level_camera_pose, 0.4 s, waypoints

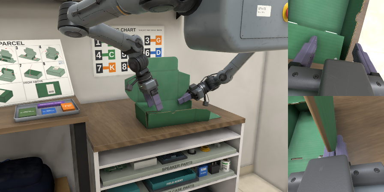R 185 348 1235, -88 38 -28, -33 -7 94, 6. L 45 315 1044, 34 94 7, 40 -8 -91, 80. Base. Camera 414, 0 25 97, 100 1 0
R546587559412538472467493594006 L511579511534594507540492409080 B500500500

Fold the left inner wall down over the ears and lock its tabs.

R546587559412538472467492594000 L512579513536593512556489418070
